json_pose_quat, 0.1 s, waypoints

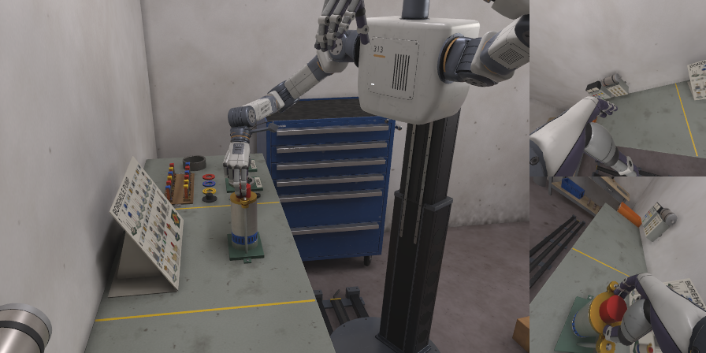R 459 -265 1017, 0 1 -100, 70 71 1, 57, tips 15 11 124, 24 83 125, 6 83 125, -10 41 65, -21 40 58. L 531 191 1496, 0 0 -100, -100 0 0, 96, tips 15 12 123, 21 -106 124, 4 -106 125, -13 -107 122, -28 -104 102. Base. Camera 1175 795 1589, -56 -74 -39, -80 61 -1
{"right": {"position": [0.459, -0.265, 1.017], "rotation": [0.002, -0.380, -0.925, -0.007], "gripper": 0.057, "thumb": [0.015, 0.011, 0.124], "index": [0.024, 0.083, 0.125], "middle": [0.006, 0.083, 0.125], "ring": [-0.010, 0.041, 0.065], "little": [-0.021, 0.040, 0.058]}, "left": {"position": [0.531, 0.191, 1.496], "rotation": [0.001, 0.708, -0.707, 0.000], "gripper": 0.096, "thumb": [0.015, 0.012, 0.123], "index": [0.021, -0.106, 0.124], "middle": [0.004, -0.106, 0.125], "ring": [-0.013, -0.107, 0.122], "little": [-0.028, -0.104, 0.102]}, "base": [0.000, 0.000, 0.000]}

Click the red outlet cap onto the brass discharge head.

{"right": {"position": [0.447, -0.258, 1.057], "rotation": [0.001, -0.382, -0.924, 0.001], "gripper": 0.079, "thumb": [0.015, 0.000, 0.124], "index": [0.024, 0.094, 0.125], "middle": [0.006, 0.094, 0.125], "little": [-0.021, 0.039, 0.059]}}
